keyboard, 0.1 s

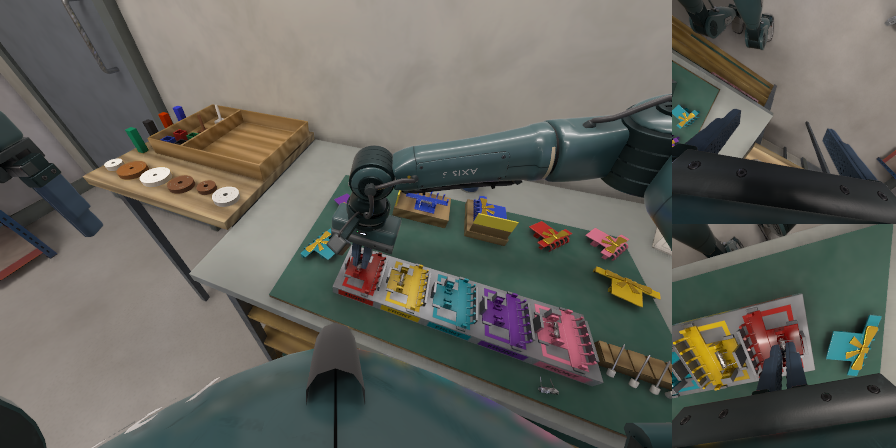R 51 415 301, -1 100 0, -93 -1 37, 7. L -343 205 199, 0 100 0, -100 0 0, 110. Base. Head 0 46. Camera 1310, 0 72 70, 100 0 0

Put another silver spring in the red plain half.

R> f2 x7
